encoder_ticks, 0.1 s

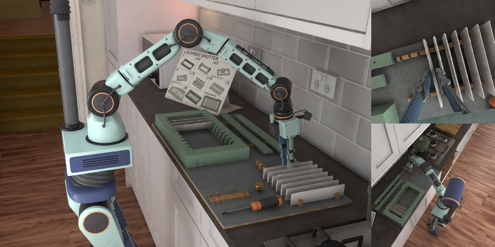R joints 14 48 -15 78 21 46 -37, 631 -236 63, 20 0 -98, -1 -100 0, 19. Torso joints 423. Base. Camera -135 -1335 712, 30 88 -36, 95 -32 1
2212,2591,1883,2935,2288,2574,1633,19,423,0,0,2048

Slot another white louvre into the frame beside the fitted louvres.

2220,2597,1891,2937,2296,2563,1624,19,423,0,0,2048
